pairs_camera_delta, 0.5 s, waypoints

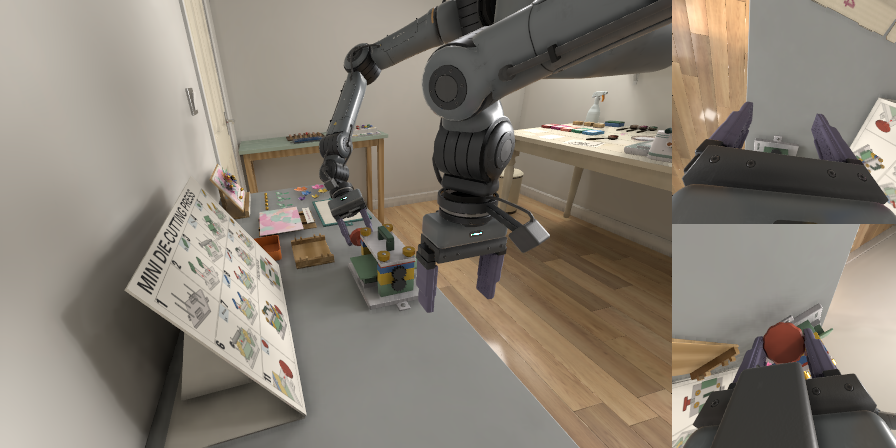R 64 32 841, 33 87 -37, 91 -39 -10, 54. L 172 99 451, 7 90 42, -97 16 -17, 83. Base. Camera 439, -7 -90 -42

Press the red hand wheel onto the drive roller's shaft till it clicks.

R: position x=+18 y=+6 z=-2 rotation rx=-16.3 ry=-11.5 rz=+13.4 grip=-11 | L: position x=-1 y=-1 z=+0 rotation rx=+0.0 ry=+0.3 rz=+0.1
